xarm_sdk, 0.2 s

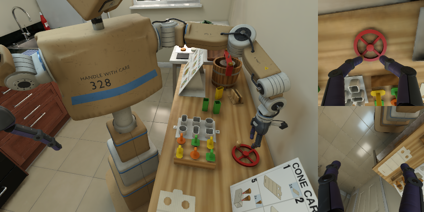R 342 -299 454, 0 0 -100, 0 100 0, 126, tips 0 -74 146, 0 74 147. L 453 446 120, 0 0 -100, 69 -72 0, 35, tips 0 26 146, 0 -26 147. Base. Camera 675 -120 760, -68 34 -65, 50 87 -6
right.set_servo_cartesian([341.8, -299.1, 453.6, -179.9, -0.1, -180.0])
right.set_gripper_position(850)
right.move_thumb(0.0, -74.4, 146.1)
right.move_index(0.0, 73.7, 146.7)
left.set_servo_cartesian([453.0, 446.2, 119.7, 179.8, -0.1, 43.7])
left.set_gripper_position(239)
left.move_thumb(0.0, 26.2, 146.4)
left.move_index(0.0, -25.8, 146.5)
base.move(0.0, 0.0, 0.0)

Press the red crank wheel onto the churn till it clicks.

right.set_servo_cartesian([341.9, -299.1, 453.4, -179.9, -0.1, -180.0])
right.move_index(0.0, 73.6, 146.8)
left.set_servo_cartesian([450.9, 445.7, 107.5, 179.8, -0.2, 43.7])
left.set_gripper_position(240)
left.move_index(0.0, -25.5, 146.4)
base.move(0.1, -0.1, 0.0)
